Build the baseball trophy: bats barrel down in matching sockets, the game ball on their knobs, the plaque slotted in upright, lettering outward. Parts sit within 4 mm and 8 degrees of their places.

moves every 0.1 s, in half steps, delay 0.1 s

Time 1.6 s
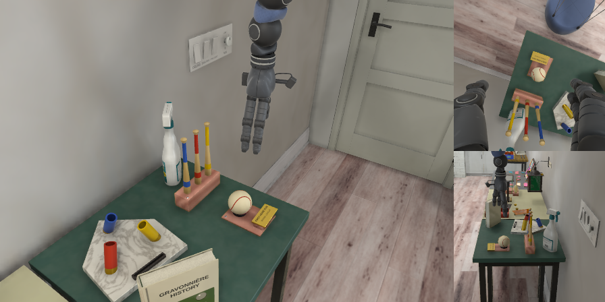C534 R520620448501600500475500403152t500408677i515590678m485590678e603461480

B509541538
B507532530
B505522521
B503512512
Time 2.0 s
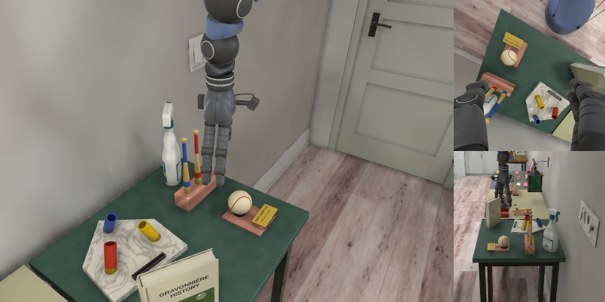C534 R497620419501600500485500401152t500408677i515590678m485590678e574461457

hold
hold
hold
hold
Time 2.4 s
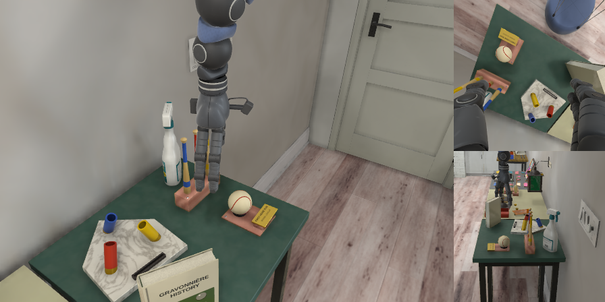C534 R495621416501600499486500401152t500408677i515590678m485590678e570462453

hold
hold
hold
hold
